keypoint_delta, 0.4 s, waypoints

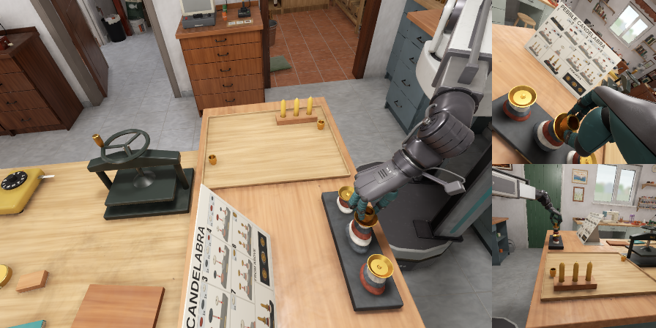R 240 568 360, 1 100 -1, -99 1 -14, 20, tips 14 30 121, 24 66 123, 6 64 121, -8 28 64, -17 31 56. Base. Camera 1532, -7 72 69, 100 9 0

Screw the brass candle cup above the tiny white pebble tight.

R503500498476500479516499522t506527489i498486496m500489495r500500499l501501501 B500500500
